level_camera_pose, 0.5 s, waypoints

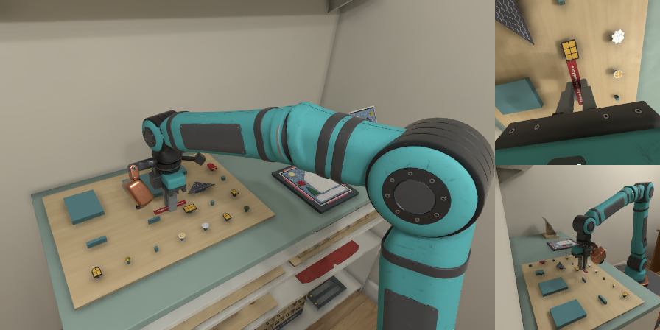R -166 573 652, 0 100 0, 59 0 -81, 15. Camera 1417, 4 55 83, 100 -8 0
R458643413500600500559500419015

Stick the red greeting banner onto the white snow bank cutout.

R509643429500600500558500419012
